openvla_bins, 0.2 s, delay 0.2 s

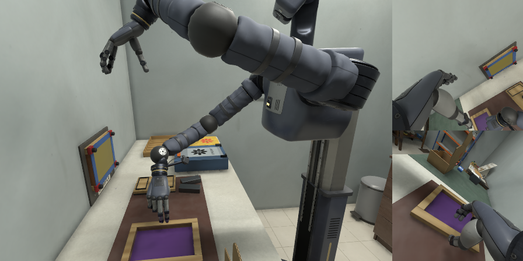R -112 302 728, 5 99 14, 8 14 -99, 44, tips 15 17 124, 24 76 126, 6 76 125, -10 40 66, -21 39 59. L -219 -194 640, 3 96 28, 100 -5 7, 96, tips 15 12 123, 21 -106 124, 4 -106 125, -13 -107 122, -28 -104 102. Camera 556, -3 -96 -28

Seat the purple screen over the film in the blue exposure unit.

127 130 129 128 127 129 110 128 131 128 128 125 128 128 126 128 128 128 128 128 128 128 128 128 128 128 128 128 255 128 128 128 128 128 128 128 128 128 128 128 128 128 128 128
